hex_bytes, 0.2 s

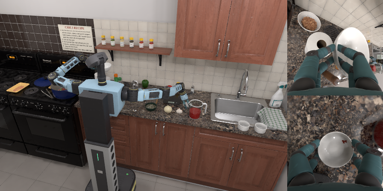R 420 1145 1757, 39 92 -1, -1 -1 -100, 70, tips 19 -41 130, 19 45 131, -19 45 131, -19 -42 131. L -465 841 1990, 54 68 50, 82 -54 -16, 0, tips 18 8 130, 19 -4 129, -19 -8 129, -19 6 130. Base. Camera 1161, 0 51 86, 100 0 0

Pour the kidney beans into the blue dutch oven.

80080080080080080056A7FE76D8008008D47FF8008D580080072E8008007FC7FD800800800FFF800800800800800800800800800800800800800800800
